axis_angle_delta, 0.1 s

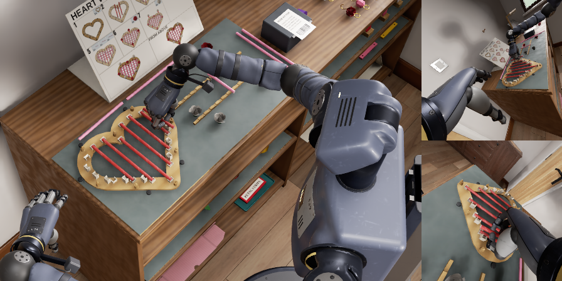R 501 -380 46, -1 0 -100, 55 83 0, 0, tips 17 38 104, 19 54 108, 6 45 62, -10 42 56, -22 42 51. L 660 70 247, -2 -40 -91, -5 91 -40, 96, tips 15 12 123, 21 -106 124, 4 -106 125, -13 -107 122, -28 -104 102. Camera 296 711 1621, 3 -56 -83, -99 -14 5

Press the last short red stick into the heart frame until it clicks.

right position: 3.2 4.2 0.0; rotation: 0.30 -0.94 -0.17 0.3; gripper: 0.0; thumb: 0.4 1.9 -1.2; index: 0.5 -2.0 -1.5; middle: 0.0 0.0 0.0; ring: 0.0 0.0 0.0; little: 0.1 0.0 0.0
left position: 0.0 0.0 0.0; rotation: -0.84 0.51 -0.17 0.1
